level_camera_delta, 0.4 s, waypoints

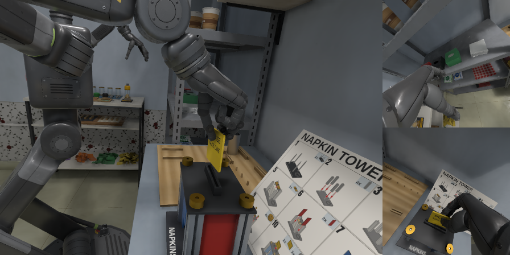R 62 125 371, 4 99 16, 99 -6 12, 0, tips 15 38 124, 24 51 126, 6 53 125, -11 42 56, -22 42 51. L -326 -1 1278, 0 100 0, -89 0 -46, 96, tips 15 12 123, 21 -106 124, 4 -106 125, -13 -107 122, -28 -104 102. Base. Camera 399, 3 30 95, 100 -9 0

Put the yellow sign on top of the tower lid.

R503513501500509496500t501509497i498494498m500496498r500500500l501499501 L500500500 B500500500
